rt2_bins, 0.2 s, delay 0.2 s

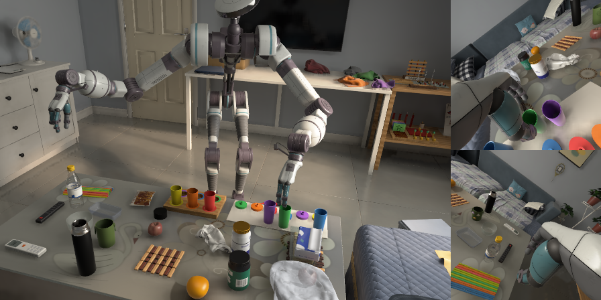R 520 -852 354, 7 -1 -100, 96 -25 7, 27, tips 21 25 153, 22 90 154, 9 54 93. L 856 189 157, 0 -1 -100, -92 39 0, 67, tips 21 -14 153, 30 -102 155, 6 -102 155. Camera 2145 -167 967, -91 7 -41, 6 100 3

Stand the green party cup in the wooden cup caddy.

0 128 128 128 128 128 128 198 128 128 128 128 128 128 128 128 128 128 129 127 128 128 128 110 128 128 128 128 128 128 128 128 128
